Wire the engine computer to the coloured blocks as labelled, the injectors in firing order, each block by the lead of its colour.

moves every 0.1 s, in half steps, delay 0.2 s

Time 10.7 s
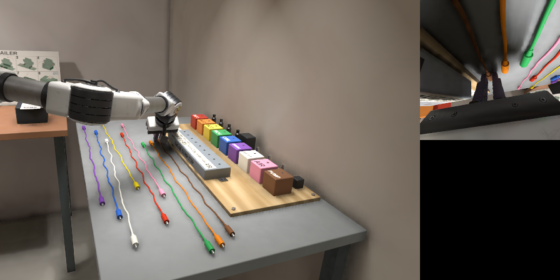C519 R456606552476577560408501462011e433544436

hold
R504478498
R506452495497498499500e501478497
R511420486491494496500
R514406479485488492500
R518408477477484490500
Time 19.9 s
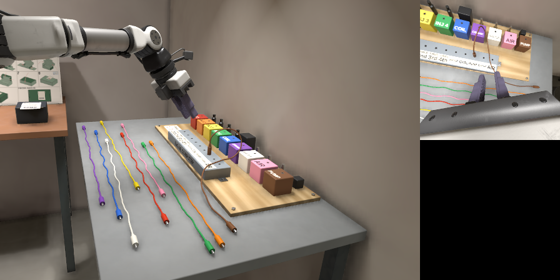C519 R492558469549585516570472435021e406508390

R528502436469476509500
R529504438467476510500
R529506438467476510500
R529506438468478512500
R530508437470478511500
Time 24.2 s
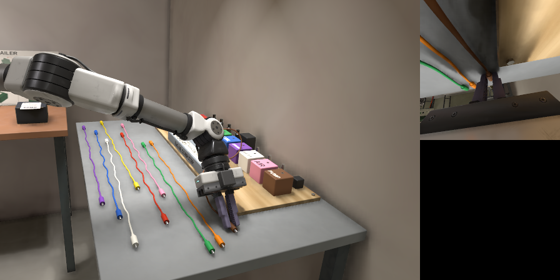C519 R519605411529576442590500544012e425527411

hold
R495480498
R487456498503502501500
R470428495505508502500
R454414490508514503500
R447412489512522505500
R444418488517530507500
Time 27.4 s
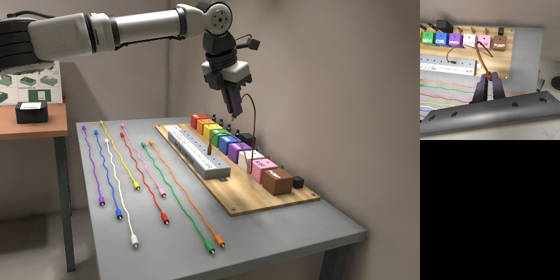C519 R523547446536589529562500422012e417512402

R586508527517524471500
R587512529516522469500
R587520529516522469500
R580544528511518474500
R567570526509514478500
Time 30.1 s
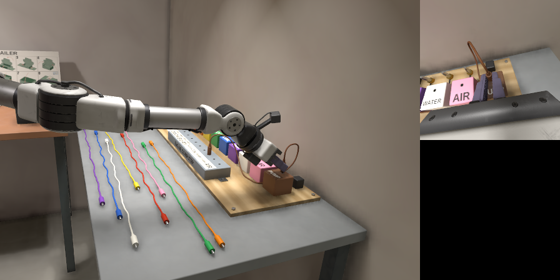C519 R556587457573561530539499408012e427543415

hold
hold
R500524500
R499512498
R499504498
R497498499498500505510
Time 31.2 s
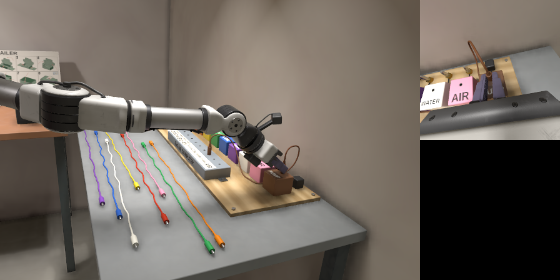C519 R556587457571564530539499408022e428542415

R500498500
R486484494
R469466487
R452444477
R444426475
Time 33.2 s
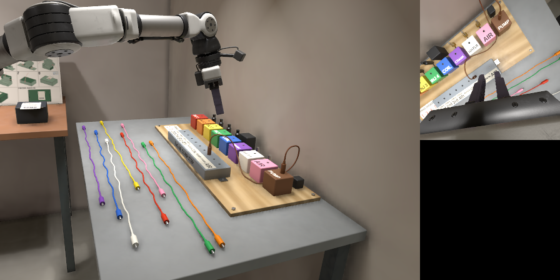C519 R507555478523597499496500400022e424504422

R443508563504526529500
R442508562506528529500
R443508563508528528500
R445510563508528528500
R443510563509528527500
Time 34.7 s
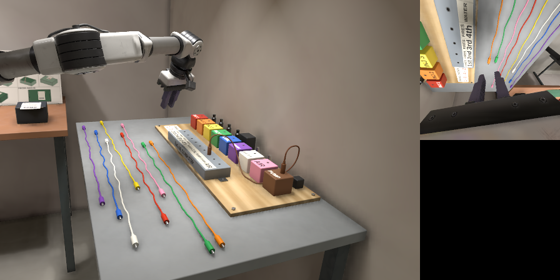C519 R463567528469588537424501435022e431516432

R456550550518534513500
R460560545517534511500
R465576541515528508500
R472584533512522505500
R482576521506514503500
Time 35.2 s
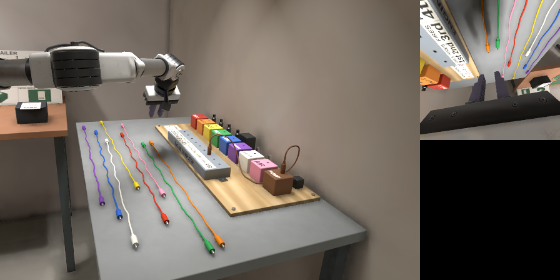C519 R454581539474579555410501456022e431525425

R491558509
R497532504502500499500
hold
hold
hold
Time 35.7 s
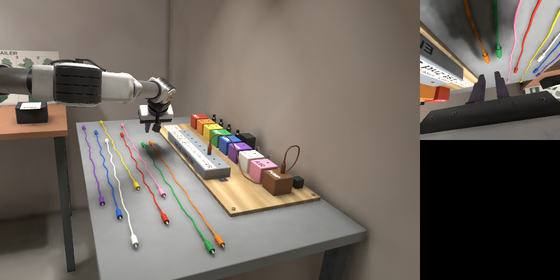C519 R451593542476577560408501462022e431532425

hold
R500516500
R499534503
R499544503
R501542502
R500534500
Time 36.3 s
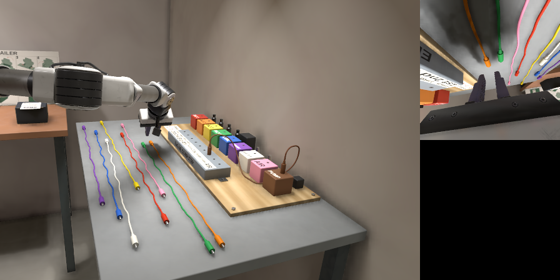C519 R451599542476577559408501461022e432534426

R500528500
R500520500
R500514500
R500508500
hold
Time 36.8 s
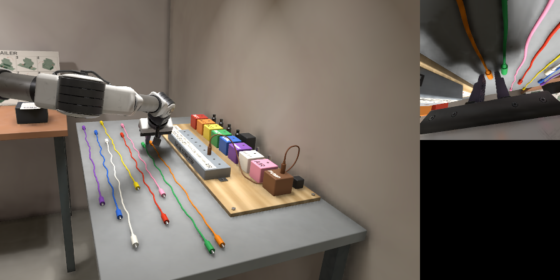C519 R451606542476577559408501461022e432538426

hold
R500502500500502500478
hold
hold
hold
hold
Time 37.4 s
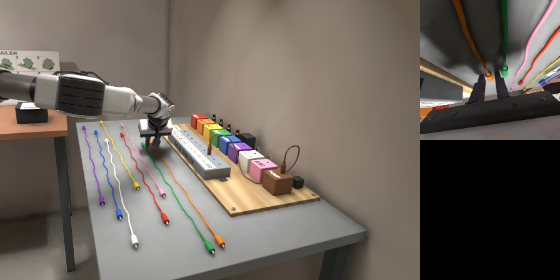C519 R451606542477577560407501462021e432538426

hold
hold
hold
R503478501e501494497
R506452499497498499500e500476500
R509426495488492495500e503446514
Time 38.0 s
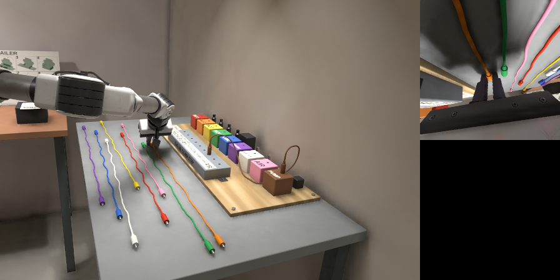C519 R451606542476577560407501462012e432538426

R510416493480486492500
R511424494476482488500
R511436494472478485500
R511440494471478483500
R511440494472478481500
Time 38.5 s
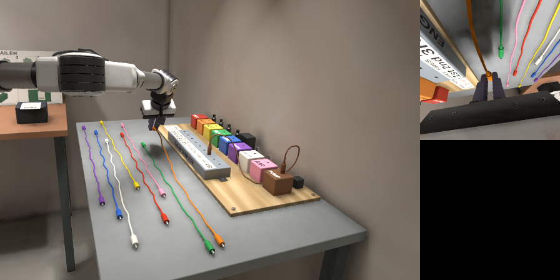C519 R454587541477586546412501453012e432521433

R511442494474478480500
R511444494475476482500
R512444492475476482500e490458546
R512442492476476479500e494476537
R512442492477474478500e498492530
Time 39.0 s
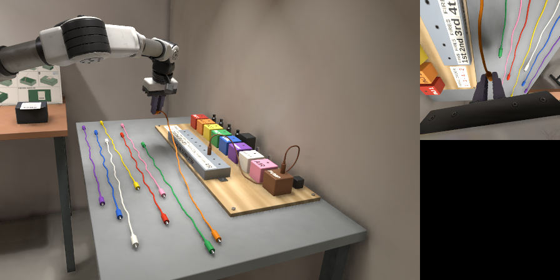C519 R457571539486598517425501434012e430506446

R513442491479474477500e498492526
R514444488481474476500e497490520
R516444487483474475500e492480515
R516446483484474477500e488470511
R517446480484474477500e490476503
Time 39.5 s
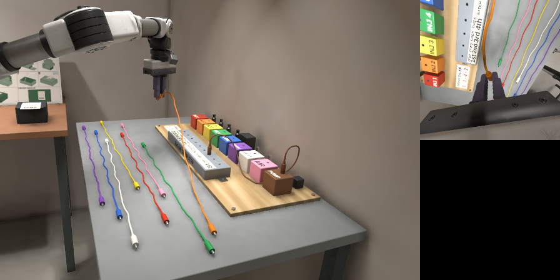C519 R460556536505600498442501418012e429503452

R519448476485472476500e494484492
R521454471487472475500e492482480
R523458466489472474500e491484466
R523462461491472473500e496496457
R528474454493470474500e497500445
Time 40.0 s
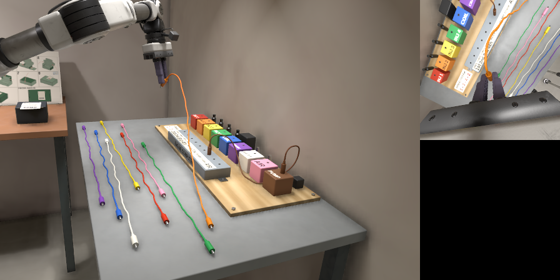C519 R464544530525596490462500408012e427498449

R532486454494470476500e500512439
R540498459494470476500e505528441
R545510470496470475500e504532446
R548524484498470474500
R547532496499468476500
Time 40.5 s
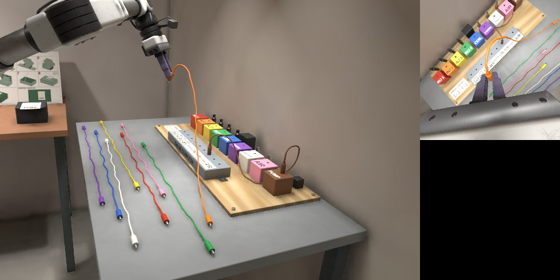C519 R473540520548587494488500401012e427502434

R544538507501468477500
R541542510502468478500
R536546513504468478500
R533550512504468478500
R531560513507468478500
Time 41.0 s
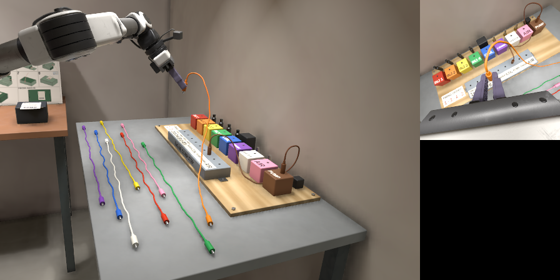C519 R484549520565575510516500401012e427510425

R530574514507470483500
R526592511505480488500e505550484
R521602510502490495500e509548500
R514604506501496497500e510552506
R509600504e510556511
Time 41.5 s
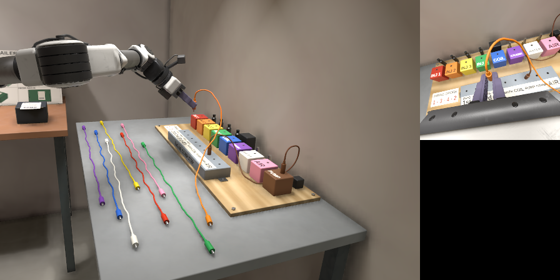C519 R492570523571564529539500408012e428523419

R505580502
R501554502
R500528500
hold
hold
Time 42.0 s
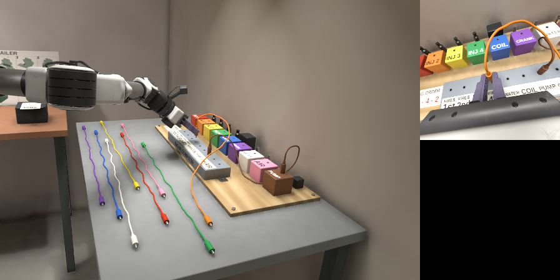C519 R494588524571564530539500408012e430534420

hold
hold
R501502497
R501506497
R499510498
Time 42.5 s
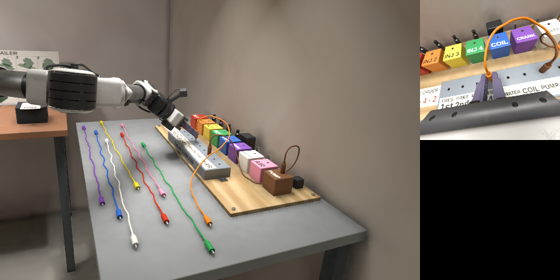C519 R494588524571564530539500408012e430534420

R499510498
R500512500
R500516500
R500520500
R500526500
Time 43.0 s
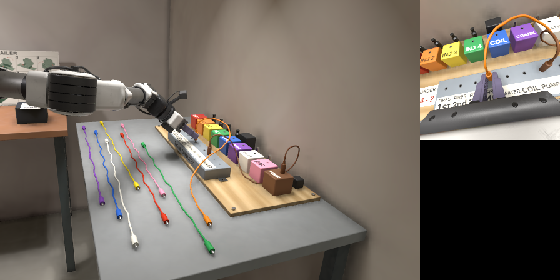C519 R494591523571563530539500408012e430536420

R499532498
R500538500
R499530498
hold
hold
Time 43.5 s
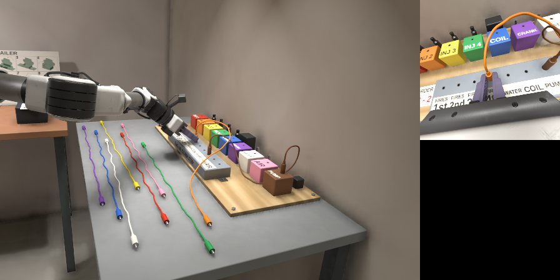C519 R494593524573561531539499408012e430538420

R499520498
R499510498e502486504
R499502498
R499496498498500505510
R499494498
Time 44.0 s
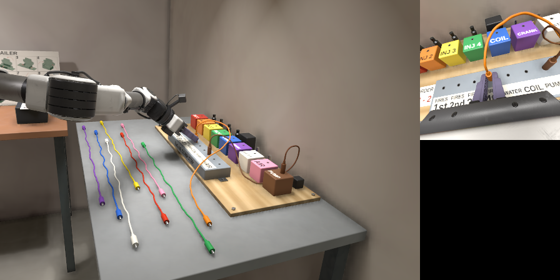C519 R494593524572563530539500408012e430537420

hold
hold
hold
hold
R497498499
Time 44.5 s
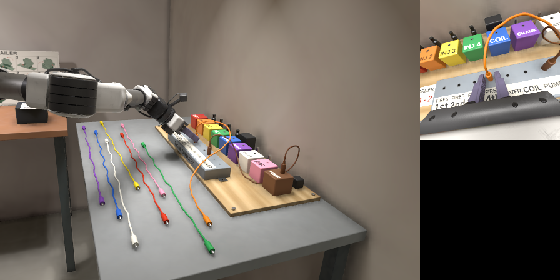C519 R494592523571564530539500408022e430536420

R484484495
R469466487
R451442480
R441422474e481446463
R441408474492496502500e478422471
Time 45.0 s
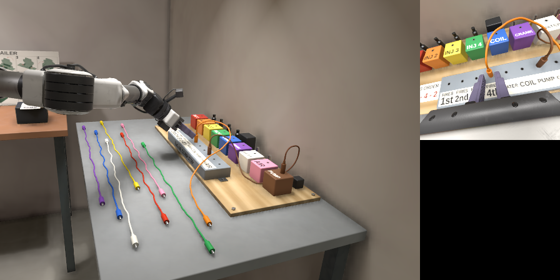C519 R488585521571564530539500408022e428532416

R449406475485490506500
R464416465478484509500
R480430452472480512500
R495450437469478514500
R504466430469476514500e467470463
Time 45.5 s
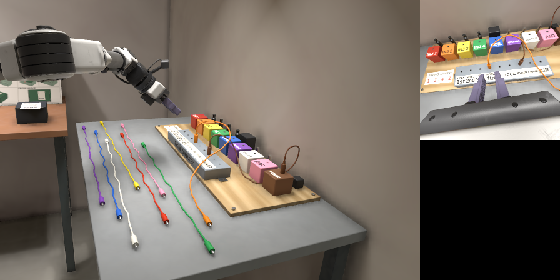C519 R476564512564571527548490413022e421512408

R514480423469476514500e477504460
R518488421469476514500
R519492420469478514500
R522494421469478514500
R525498422471478513500
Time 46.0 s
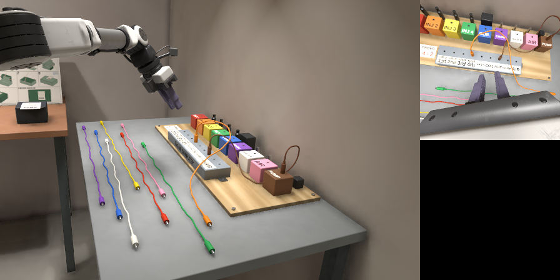C519 R479558493550585517567475430022e414507400

R525502422469476514500
R524504420468476512500
R525504422468476512500
R527504421468478512500
R527506423469478514500e505510502
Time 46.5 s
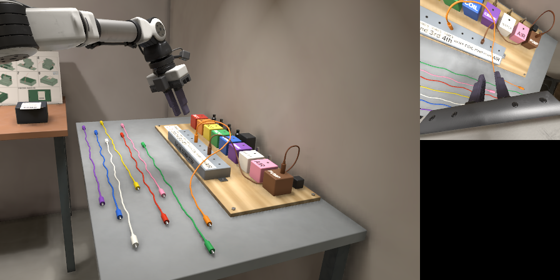C519 R485558473537593502582468453022e411505398

R526508424469478514500e511526499
R527510425468478512500
R527512425468476512500
R526514424468476512500
R526518424471478513500
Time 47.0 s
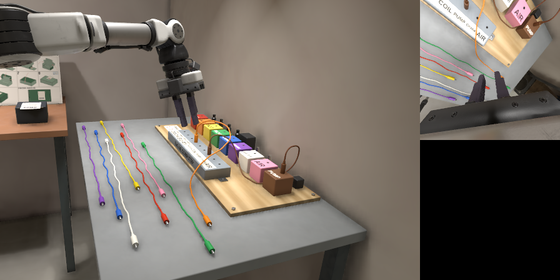C519 R492560453528594482593469480022e413507399

R527520425470478511500
R528524427468478512500
R527528430468478512500
R524536433469478514500
R522542434471476513500
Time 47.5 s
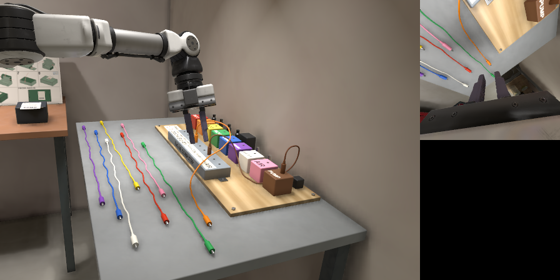C519 R499566434522590462597479507022e414507401

R521550440471476513500
R519558445470478511500
R517574455472480510500
R515584463478482509500
R509578478485490506500
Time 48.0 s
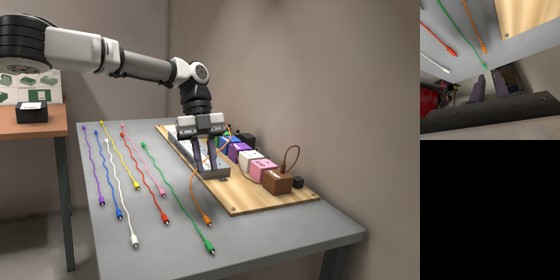C519 R504580419522580444595495529022e418512403

R503560489494496501500
R501532497
hold
R500500500500500500500
R500500500
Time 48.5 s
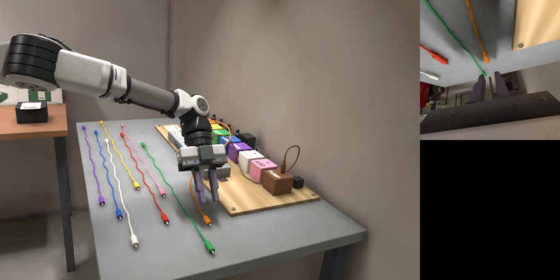C519 R505593415523576440594499534022e420519404

R500504500
R500518500
R500532500
R500542500
R500542500
R500534500
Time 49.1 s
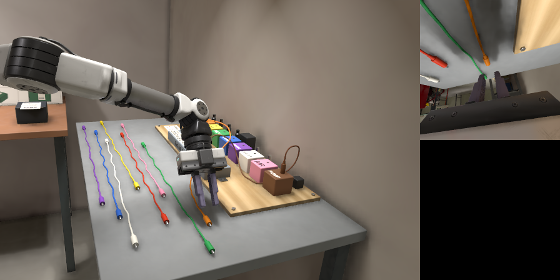C519 R505597415523576439594499534022e421522405

R500528500
R500520500
R500514500
R500508500
hold
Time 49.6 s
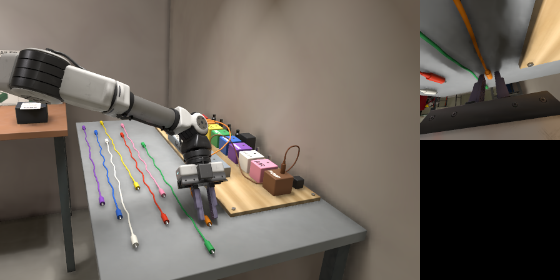C519 R505605415523576439594499534022e422525405

R500502500500500500478
hold
hold
hold
hold
hold
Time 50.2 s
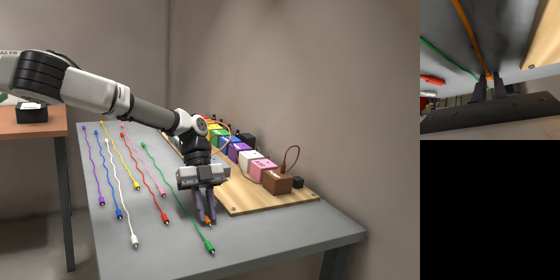C519 R505605415523576439594500534012e422525405

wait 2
R496482505
R488460511
R471434522503504501500e484462486
R454420533504506503500
R442416541506512503500
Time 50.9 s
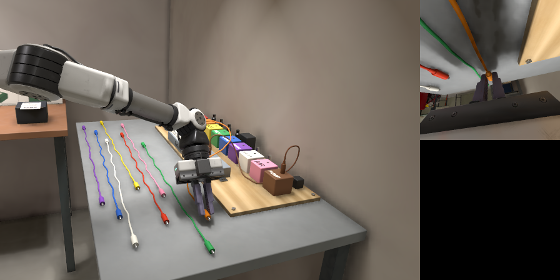C519 R501596418522577440594499533012e421521404

R438416546509516504500
R435420547513522504500
R433422548516526505500
R430424552518528504500
R431428558518528504500
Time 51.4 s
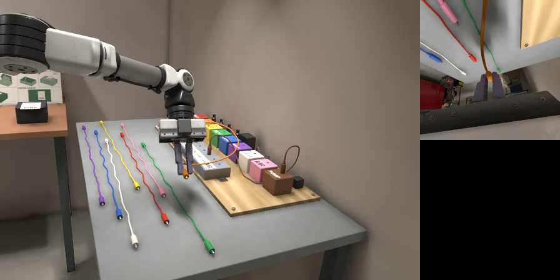C519 R485575430510584446599499517012e415508402

R433434566520528503500
R437440573522526502500
R439446581521526501500
R439452586521526501500
R442460593521526501500
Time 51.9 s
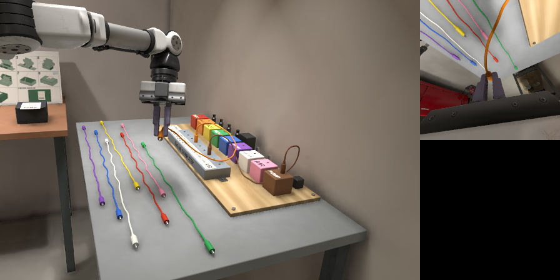C519 R470561446500591459600499496012e412501402

R446466596521526498500
R448472599521526496500
R449476601521526496500
R452480604522524495500
R455482604522524495500
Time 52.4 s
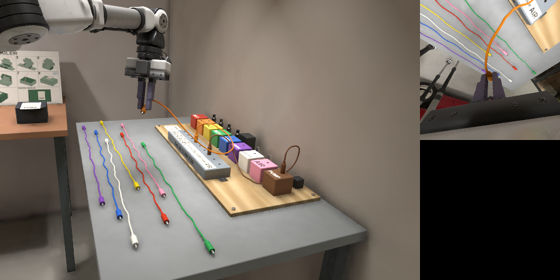C519 R456552471495597477596499473012e414497407

R458486605523524493500e525516526
R458490605522522491500e533530528
R460494606522522491500e530526532
R463494607521522489500e532526544
R467494610521522489500e530520550
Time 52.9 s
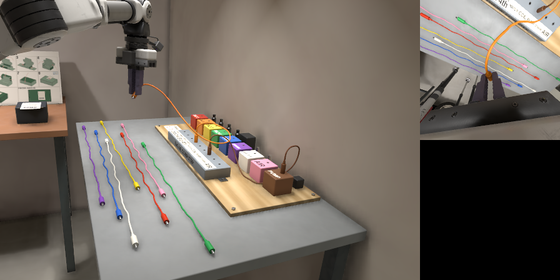C519 R444549501500600499588500452012e420500415

R469496610520522487500e527510556
R477496611520522487500e529518564
R482496613521522484500e527518569
R494496614521522484500
R503494614520520483500
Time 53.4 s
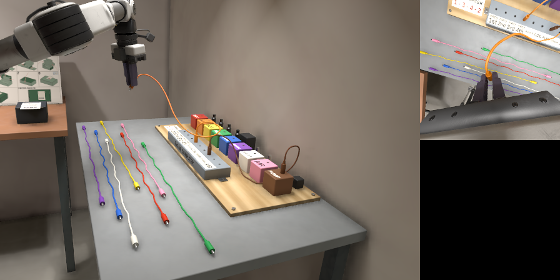C519 R438548527511598514578500437012e427505430

R520494612519520481500e516514584
R537496607519520481500e516524582
R560498593519520481500e509516570
R579496578518520479500
R596498559518520477500
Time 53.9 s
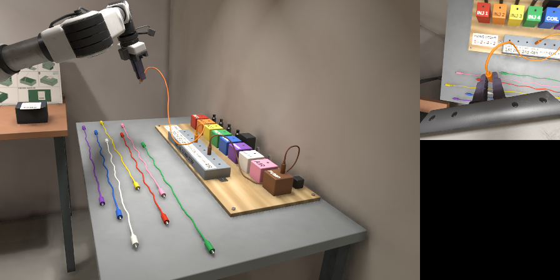C519 R445547555530592526565500424012e430507450

R607502546515520477500
R615502535515520477500
R613502531514518475500
R615504531516518474500
R613508531514518475500
